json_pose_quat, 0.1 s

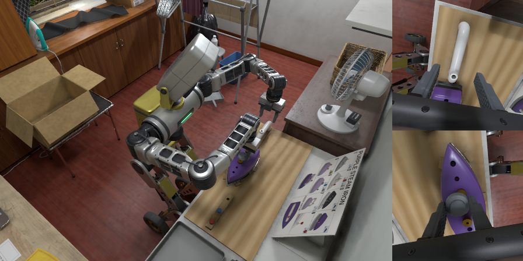R 374 62 144, 0 -1 -100, -100 1 0, 38. L 372 320 171, 0 0 -100, 100 -2 0, 60. Base. Camera 602 -630 1065, -39 56 -74, 82 57 0
{"right": {"position": [0.374, 0.062, 0.144], "rotation": [0.004, 0.704, -0.710, 0.001], "gripper": 0.038}, "left": {"position": [0.372, 0.320, 0.171], "rotation": [0.000, 0.714, 0.700, 0.000], "gripper": 0.060}, "base": [0.000, 0.000, 0.000]}

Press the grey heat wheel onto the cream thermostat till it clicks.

{"right": {"position": [0.369, 0.095, 0.131], "rotation": [0.000, 0.707, -0.707, 0.002], "gripper": 0.028}}
